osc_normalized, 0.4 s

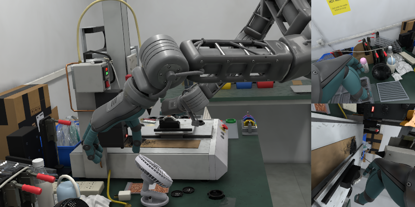R 453 -32 224, 28 -85 -45, 95 30 3, 43, tips 15 8 124, 15 87 126, 6 43 74, -10 40 66. L 230 690 367, 16 -29 -94, -88 -48 0, 60, tips 15 -9 125, 21 -84 125, 5 -84 125, -13 -85 122. Base. Camera -187 1267 629, 47 -85 -24, -88 -47 -7

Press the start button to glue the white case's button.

[-0.277, -0.170, 0.008, 0.300, -0.040, 0.063, 0.12, 0.000, 0.000, 0.000, 0.000, 0.000, 0.000, 0.000, 0.000, 0.000, 0.000, 0.000, 0.000, 0.000, 0.000, 0.000, 0.000, 0.000, 0.000, -0.25, 0.000, 0.000, 0.000, 0.000, 0.000, 0.000, 0.000, 0.000, 0.000, 0.000, 0.000, 0.000, 0.000, 0.000, 0.000]
